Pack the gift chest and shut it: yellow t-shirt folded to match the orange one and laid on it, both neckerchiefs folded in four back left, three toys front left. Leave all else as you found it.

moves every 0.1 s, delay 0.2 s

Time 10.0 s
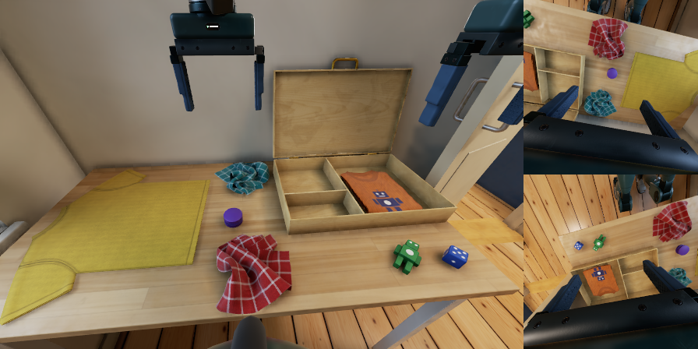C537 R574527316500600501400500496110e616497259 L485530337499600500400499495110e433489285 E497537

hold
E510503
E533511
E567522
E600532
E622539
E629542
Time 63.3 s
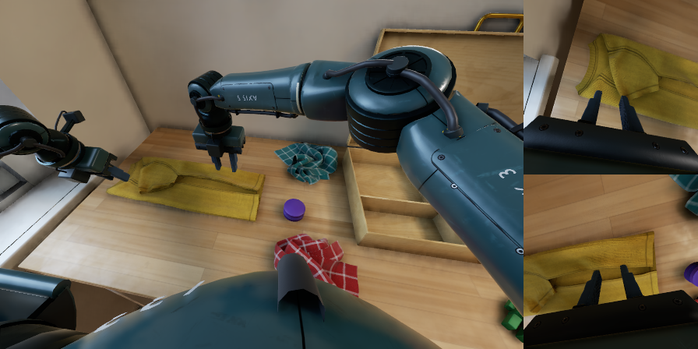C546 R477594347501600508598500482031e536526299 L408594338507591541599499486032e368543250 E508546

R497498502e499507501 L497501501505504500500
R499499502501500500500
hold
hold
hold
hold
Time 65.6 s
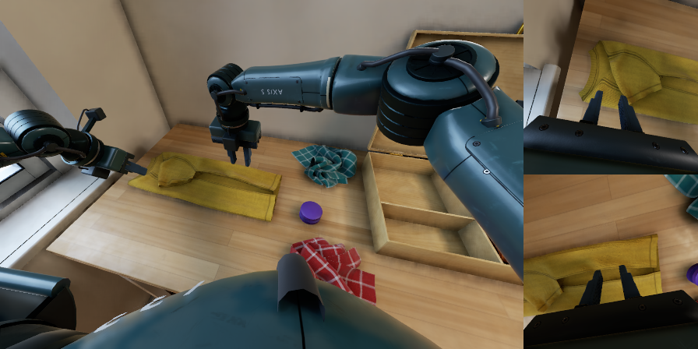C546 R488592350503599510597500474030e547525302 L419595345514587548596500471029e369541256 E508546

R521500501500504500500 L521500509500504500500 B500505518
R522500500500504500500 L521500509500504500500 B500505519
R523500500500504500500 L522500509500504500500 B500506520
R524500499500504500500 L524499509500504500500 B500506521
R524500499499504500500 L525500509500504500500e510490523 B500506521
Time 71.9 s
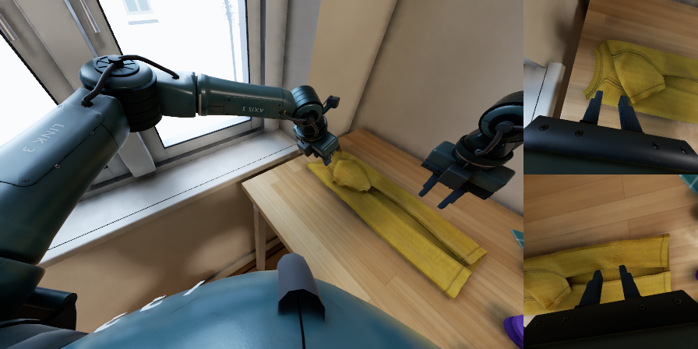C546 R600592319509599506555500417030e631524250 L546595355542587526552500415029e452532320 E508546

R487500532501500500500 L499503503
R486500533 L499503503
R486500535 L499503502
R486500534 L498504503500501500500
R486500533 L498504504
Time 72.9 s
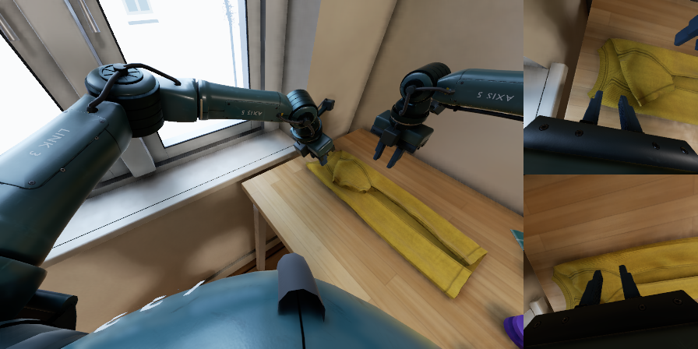C546 R586592352510599506554500416030e612524281 L545599358543587526551500414029e452535320 E508546

R485509529 L498503503
R484511529 L499503503
R484512528 L499503502
R486512525 L500502501
R488510521 L499501501
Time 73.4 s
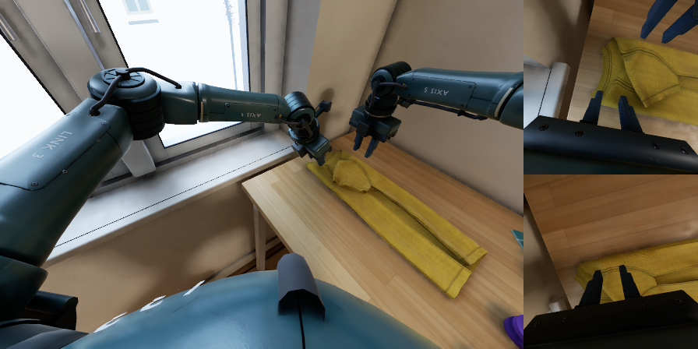C546 R578597367510599506554500416030e598529293 L544600360543587526552500414029e452536320 E508546

R492507515 L500501501
R494505510
R497503505
hold
hold
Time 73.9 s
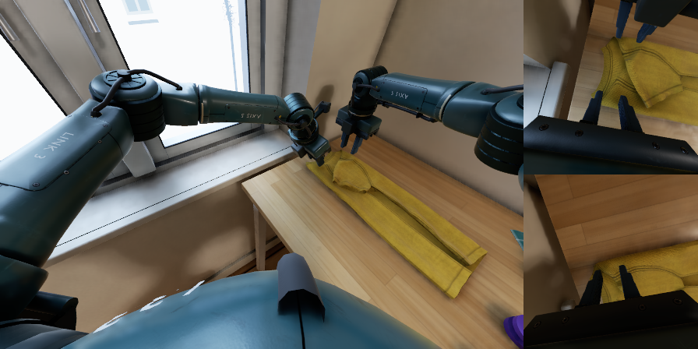C546 R573601376510599506554500416030e584535300 L544601360543587526552500414029e452537320 E508546

hold
R501502500 L500502500500500500503
R501505500500500500503 L501505499
R501508499 L502509498
R501510499 L502511497
R501511499 L502511497
R501511499 L501510498
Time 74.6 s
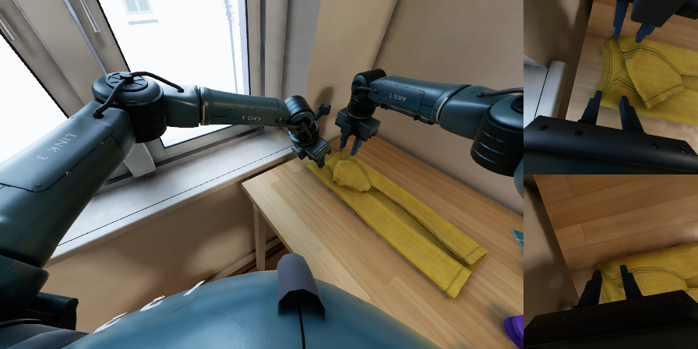C546 R573603376510599507554500416033e584536300 L545603360543587526552500414032e453538320 E508546

R501508499 L501508499
R500507500 L500507500
R500506500 L500506500
R500506500 L500505500
R500504500 L500504500
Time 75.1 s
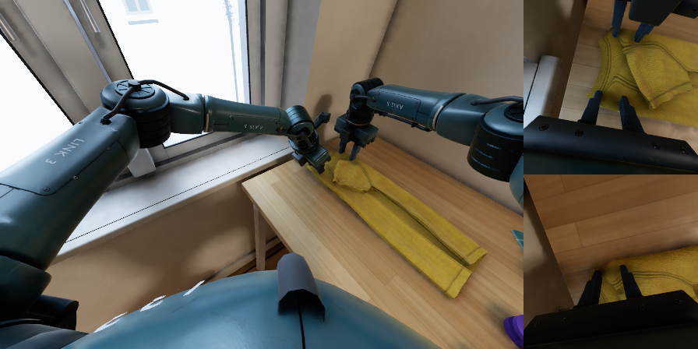C546 R573608375510599507554500416033e584539300 L545608359543587526552500414032e453540320 E508546

R500504500 L500504500
hold
hold
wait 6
R500503499500500500495 L500503499500500500497
R501503499500500500490 L500503499500500500491
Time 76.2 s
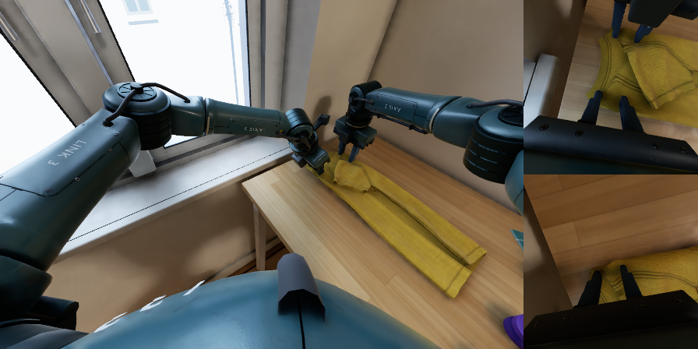C546 R573609376510599507554500416033e583540300 L545609359543586526552500414032e454541320 E508546

R501503498 L500502499
R501503498500500500496 L501502498499500501496
R501503498
R501503498500500500494 L501502498500500501495
R501503498 L501502498
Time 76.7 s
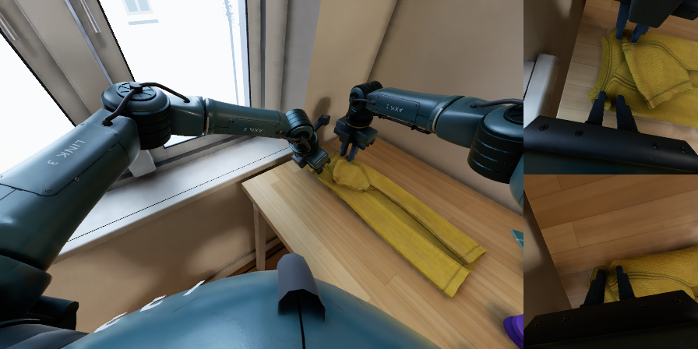C546 R574609375511599507554500416020e585539300 L546609359543586526552500414020e454541320 E508546

R501503498500500501495 L501503498500500500495
R502503498 L501503497
R502503498499500500495 L501502498499500500495
R501503497499500500495 L501502498499501501495
R501503497 L501503498
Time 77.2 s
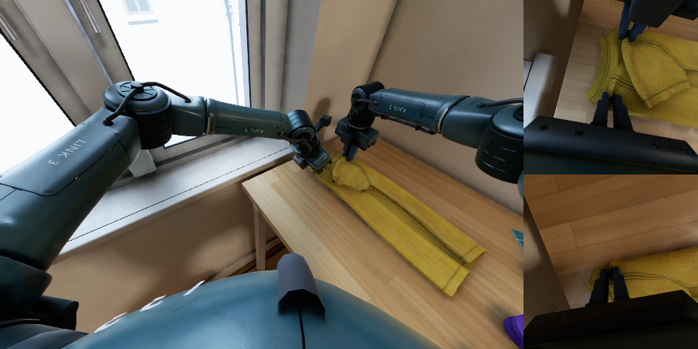C546 R574609374510599507554501416010e587539299 L546609358543586526552500414010e454541320 E508546

L501503498500500500500
hold
hold
hold
hold
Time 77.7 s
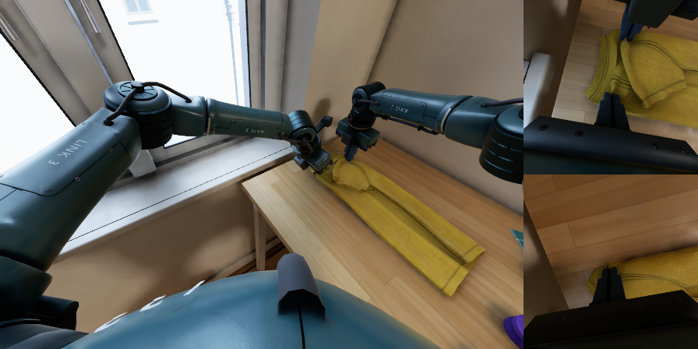C546 R574609373510599507554500416003e587538299 L547609357543586526552500414004e454541320 E508546

hold
R501501499 L500501499
R502498499 L500498498
R502494498 L501494497
R502490498 L501490497
R503487498 L502487497
R503486497e505488497 L502486496
R503485497 L502486495
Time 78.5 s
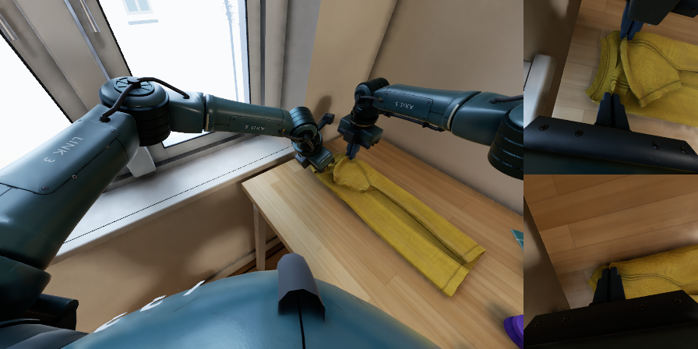C546 R575606372510599507554500416002e589537298 L547606356543587526551500414004e454539320 E508546

R504485496 L502485495
R504486495501500501500 L503486494
R504486494503500502500 L504486493
R506485492503500502500 L505485491
R507484490503500502500 L506484489
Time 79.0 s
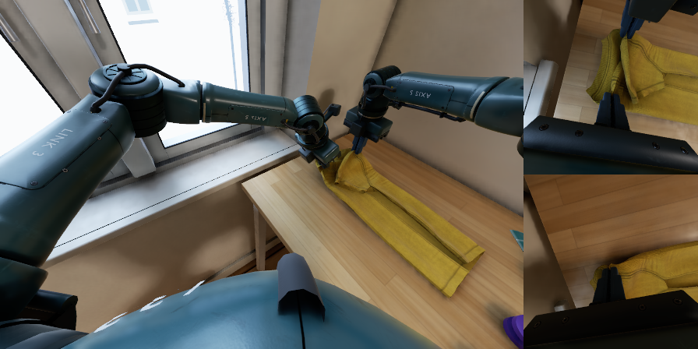C546 R577599370509599508554501416002e592531296 L548599353543586526551500414004e453535320 E508546

R508484488503500502500 L506485487
R509485487503500502500 L507485486
R510485487503500502500 L508486485
R510486486503500502500 L508486485
R509488486503500502500 L508487485
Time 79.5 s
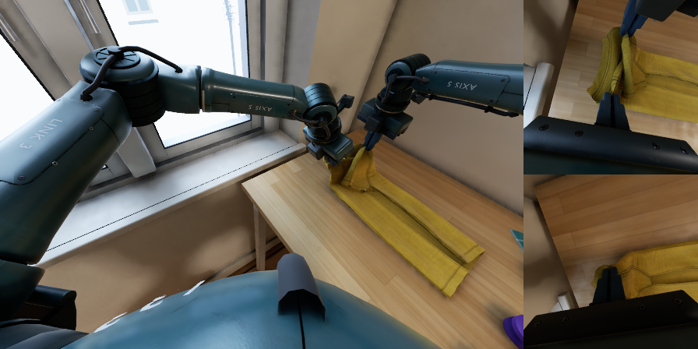C546 R581590364506599514554509416002e603525288 L551590347543586526551500414004e455530319 E508546

R509489485503500502500 L509489485
R510490484504500502500 L510490484500500501500
R511491483505500502500 L510491483501500501500
R511492482505500503500 L511491481502500501500e512488495
R512492480504500503500 L512492480e514487494
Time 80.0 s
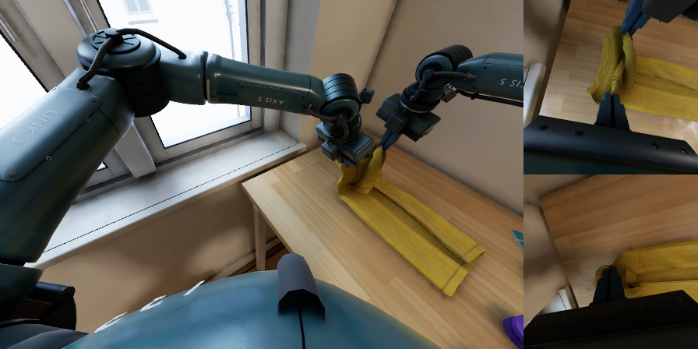C546 R586584356502598521554516417002e614522278 L556584339542587526551501414004e458525318 E508546

R513492479504500503500 L513493479501500501500
R512493480505500503500 L512493480501500501500
R511494482505500503500 L511494482502500501500
R510495484504500503500 L510495484502500501500
R507496488504500503500 L508497488502500501500
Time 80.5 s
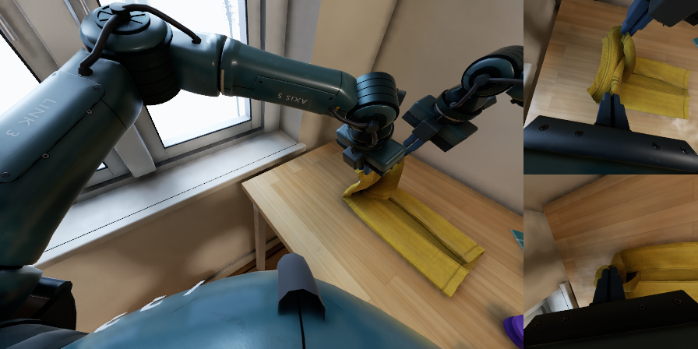C546 R592580346497595530553527419002e625523263 L562580328541586529551504414004e465519315 E508546

R505498493504500503500 L505498492
R502499497503500502500 L502499497501500501500
L500499499
hold
hold
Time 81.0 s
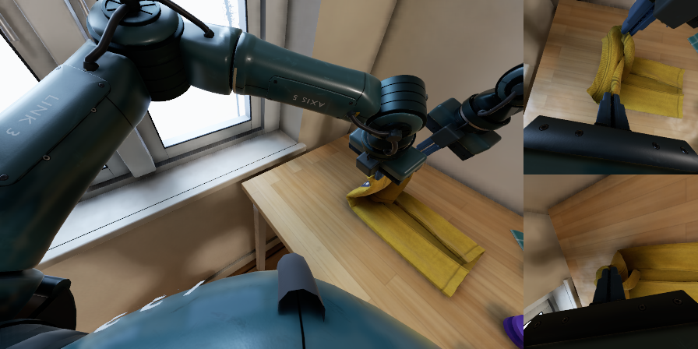C546 R595578341493593536551534421002e630525253 L565578324540586531551507415004e470517313 E508546

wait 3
Re499496500
R499500501 L499500501 B500500499
R497499503 L497500501 B500499497
R495500503500499500500 L496500502500499500500 B500499495
R494500504 L495500503 B500499494
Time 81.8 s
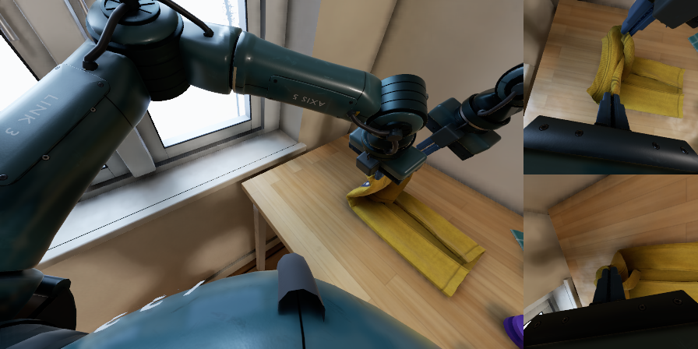C546 R595578341493593536551534421002e630524253 L565578324540586531551507415004e469516313 E508546

R493500505500498500500 L493500504500498500500 B500499493
R491500506 L491500504500498500500 B500498492
R489500506500498500500 L491500504500498500500 B500498490
R488500507500498500500 L490500505500498500500 B500498489
R487500509500497500500 L488500506500497500500 B500498487
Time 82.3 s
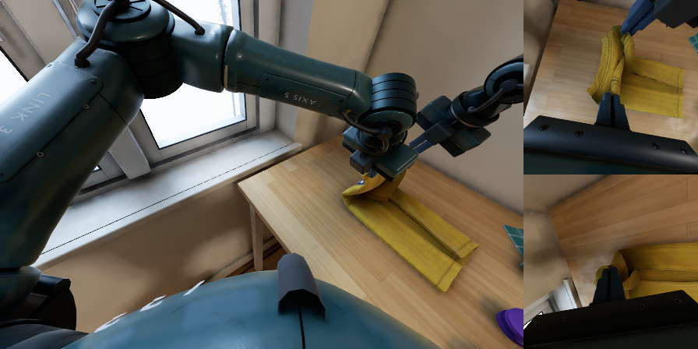C546 R591578344492593535553534423002e628523256 L562578325539586532553507416004e467516314 E508546

R485500510500497500500 L486500506500497500500 B500497486
R484500510501497500500 L485500507500497500500 B500497485
R482500510501497500500 L484500507500497501500 B499497484
R481500510500497500500 L483500507500496501500 B499497482
R480500510500496500500 L483500507500496500500 B500496481
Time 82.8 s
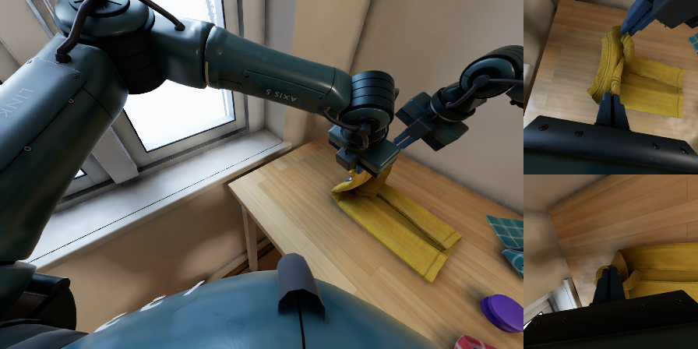C546 R584578348490593535557534425002e625522263 L555578328538586534557507418004e461515315 E508546

R479500511500496500500 L482500508500496500500 B500496481
R477500512500496500500 L480500508499496500500 B500496480
R476500512500496500500e485495518 L479500507499496500500 B500496479
R475500511500496500500 L478500507500496500500 B500496478
R475500512501495500500 L478501507500495500500 B500495477
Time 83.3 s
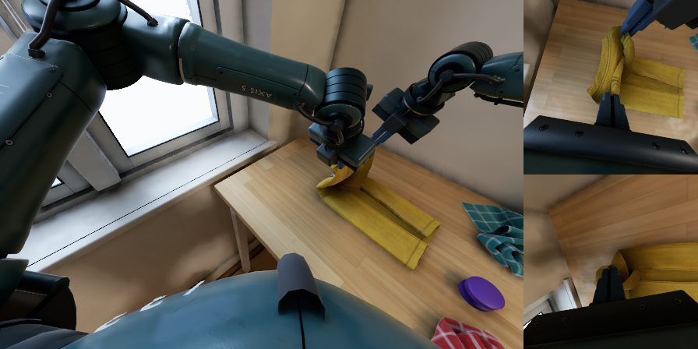C546 R573578354488593534562534429002e619521272 L546578332535586536563507423004e453514316 E508546

R473500511501495500500 L477500507500495501500 B499495476
R473500511500495500500 L477500507500495501500 B499495476
R472500510500495500500 L476500506500495500500e480494497 B500496476
R471499511500495500500 L475500506500495500500 B500495476
R471500511500495500500 L474500506500495500500 B500495475
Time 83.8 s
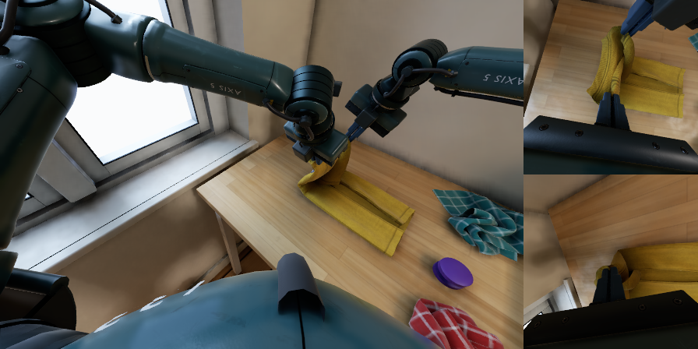C546 R559579360485593533568534435002e610520281 L534578336531586539569507428004e443514316 E508546

R470500509500495501500 L474500505500495500500 B499495475
R470500508500495501500 L474500504500495500500 B500495474
R469500508501495500500 L474500504500495500500 B500495474
R470500508501495500500 L475500504500495501500 B500495475
R470500508500495500500 L475500503499495501500 B499495475
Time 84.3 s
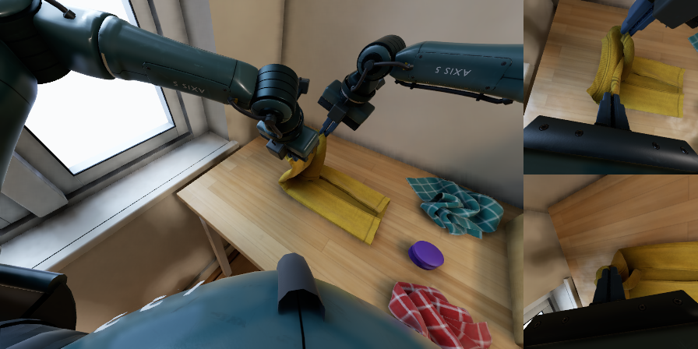C546 R543578365481593531574534442002e600521289 L520578339528586542576507435004e432512314 E508546

R469499507500495500500e475498512 L474500502500495500500 B499495475
R470500506500495500500 L475500502500495500500 B500495475
R471500505500495500500 L475500502500495500500 B500496476
R471501505500495500500 L476500502500495500500e481498492 B500496476
R471500504501496500500 L476500501500495500500 B500495477
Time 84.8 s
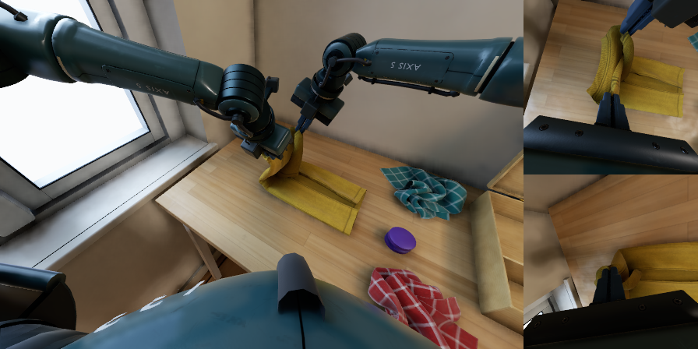C546 R527578369479593530579534449002e587521296 L507578341524586544581507442004e421513311 E508546

R472499503501496500500 L477500500500495500500 B500495478
R474500503500496500500 L478501500499496501500 B499496478
R474500503500496500500 L478500500500496500500 B499496479
R474500502500496500500 L479500499500496500500 B500496480
R476500502500496501500 L481500499500496500500 B500496481
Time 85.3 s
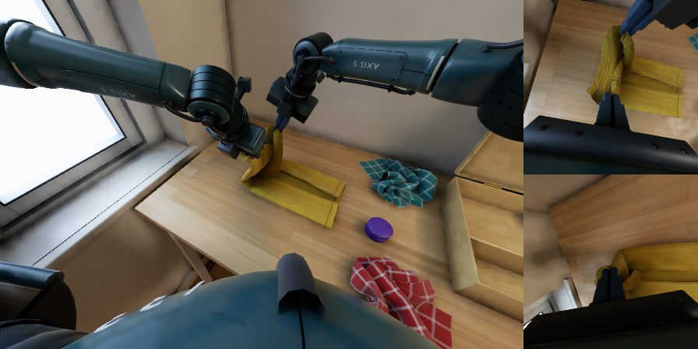C546 R512579371477593528583534455002e575523300 L494579341520586546586507449004e411513307 E508546

R478500501500496500500 L482500499500496500500 B500497481
R479500500500497500500 L482500499500496500500 B500497483
R480499500501497500500 L483500498500497500500e487499490 B500497484
R482500501501497500500 L485500499500497500500 B500497485
R484499501500497500500 L487500498500497501500 B500497486
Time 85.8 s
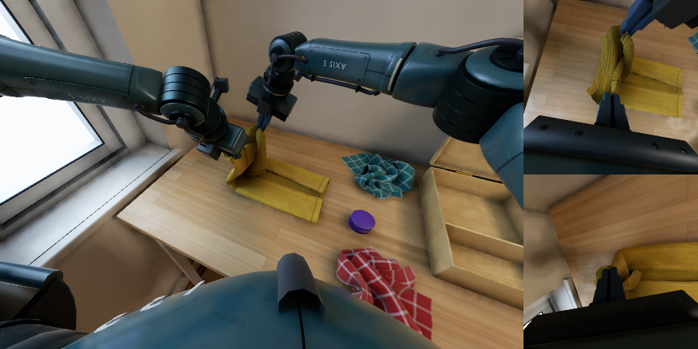C546 R500579372475593526586534461002e564525303 L484579341517586548589507456004e402515303 E508546

R484500500 L487500498499497501500 B500497488
R486501500500498500500 L489500499499498500500 B499498489
R488500499500498500500 L490500499500498500500 B499498490
R490500499500498500500 L492500498 B500499492
R492500500 L494500499500499500500 B500499494
